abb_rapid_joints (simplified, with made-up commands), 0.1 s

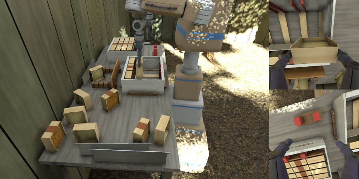R joints 106 47 -116 118 -73 3 78, 339 -314 236, 0 0 -100, 16 99 0, 111, tips 0 -64 146, 0 64 146. L joints 101 5 -114 102 -68 7 103, 338 114 210, -1 6 -100, -13 99 6, 102, tips 0 61 146, 0 -58 147. Torso joints 637. Base. Camera 130 1135 728, 20 -79 -58, -98 -21 -4
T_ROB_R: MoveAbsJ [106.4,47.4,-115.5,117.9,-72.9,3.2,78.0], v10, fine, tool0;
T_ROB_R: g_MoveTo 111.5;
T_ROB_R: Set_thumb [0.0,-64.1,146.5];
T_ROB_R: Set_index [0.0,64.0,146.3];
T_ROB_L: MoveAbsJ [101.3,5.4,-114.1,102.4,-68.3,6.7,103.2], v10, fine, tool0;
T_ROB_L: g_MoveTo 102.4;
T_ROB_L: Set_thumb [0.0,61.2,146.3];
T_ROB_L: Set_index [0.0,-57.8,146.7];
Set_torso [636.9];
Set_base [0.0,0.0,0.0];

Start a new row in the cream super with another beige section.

T_ROB_R: MoveAbsJ [107.0,47.4,-115.3,118.2,-73.3,3.8,78.2], v30, fine, tool0;
T_ROB_R: g_MoveTo 111.1;
T_ROB_R: Set_thumb [0.0,-64.0,146.5];
T_ROB_R: Set_index [0.0,63.7,146.3];
T_ROB_L: MoveAbsJ [96.7,3.8,-118.0,98.8,-64.8,2.9,101.4], v300, fine, tool0;
T_ROB_L: g_MoveTo 87.3;
T_ROB_L: Set_thumb [0.0,46.3,147.6];
T_ROB_L: Set_index [0.0,-34.7,146.8];
Set_torso [633.1];
Set_base [0.0,0.1,0.0];
